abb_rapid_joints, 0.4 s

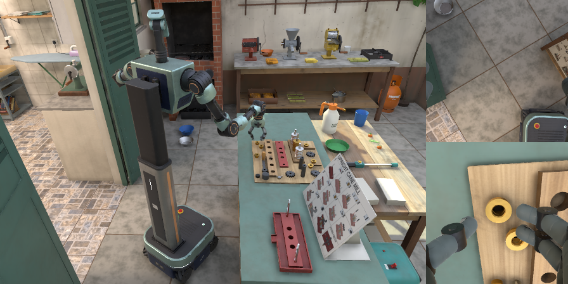R joints 15 17 83 17 -98 56, 497 -351 65, 0 0 -100, 54 -84 0, 38, tips 0 -28 145, 12 27 146, -12 27 146. L joints 13 62 102 -119 83 -79, 541 489 311, 44 0 -90, 0 -100 0, 126, tips 0 75 145, 12 -74 147, -12 -74 147. Torso joints 880. Base. Camera -1002 -1152 1100, 66 52 -53, 60 -80 -4
T_ROB_R: MoveAbsJ [15.2,17.1,83.1,16.7,-98.3,55.5], vmax, fine, tool0;
T_ROB_R: g_MoveTo 38.0;
T_ROB_R: Set_thumb [0.0,-28.4,145.4];
T_ROB_R: Set_index [11.5,26.6,146.2];
T_ROB_R: Set_middle [-11.5,26.6,146.2];
T_ROB_L: MoveAbsJ [13.5,62.3,102.1,-119.4,83.1,-79.2], vmax, fine, tool0;
T_ROB_L: g_MoveTo 126.1;
T_ROB_L: Set_thumb [0.0,75.1,145.4];
T_ROB_L: Set_index [11.5,-74.1,146.5];
T_ROB_L: Set_middle [-11.5,-74.1,146.5];
Set_torso [880.2];
Set_base [0.0,0.0,0.0];

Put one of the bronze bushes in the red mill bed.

T_ROB_R: MoveAbsJ [15.4,17.1,82.7,16.8,-98.2,55.5], vmax, fine, tool0;
T_ROB_R: g_MoveTo 38.1;
T_ROB_R: Set_thumb [0.0,-27.9,145.1];
T_ROB_R: Set_index [11.5,26.9,146.2];
T_ROB_R: Set_middle [-11.5,26.9,146.2];
